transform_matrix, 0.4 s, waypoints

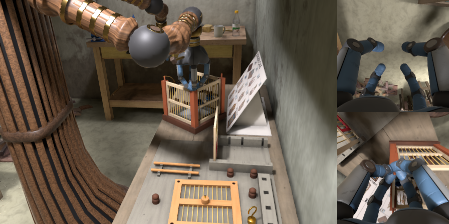R 581 26 222, 0 0 -100, -3 100 0, 0, tips 0 -7 173, 10 -6 174, 12 7 172, -7 4 173. L 366 939 106, 0 1 -100, 67 -74 -1, 60, tips 0 40 179, 39 0 179, 0 -40 179, -40 0 179. Camera 584 -1123 673, -9 89 -44, 100 7 -7
right matrix: -0.999 -0.033 0.003 0.581 -0.033 0.999 0.000 0.026 -0.003 0.000 -1.000 0.222; gripper: 0.000; thumb: 0.000 -0.007 0.173; index: 0.010 -0.006 0.174; middle: 0.012 0.007 0.172; ring: -0.007 0.004 0.173
left matrix: 0.741 0.671 -0.004 0.366 0.671 -0.741 0.005 0.939 0.001 -0.006 -1.000 0.106; gripper: 0.060; thumb: 0.000 0.040 0.179; index: 0.039 0.000 0.179; middle: 0.000 -0.040 0.179; ring: -0.040 0.000 0.179

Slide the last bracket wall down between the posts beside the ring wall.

right matrix: -0.999 -0.038 -0.002 0.579 -0.038 0.999 0.001 0.028 0.002 0.001 -1.000 0.222; thumb: 0.000 0.013 0.157; index: -0.024 0.000 0.146; middle: 0.000 -0.024 0.147; ring: 0.023 -0.001 0.147
left matrix: 0.745 0.668 -0.002 0.366 0.668 -0.745 0.003 0.940 0.000 -0.003 -1.000 0.105; gripper: 0.061; thumb: 0.000 0.041 0.179
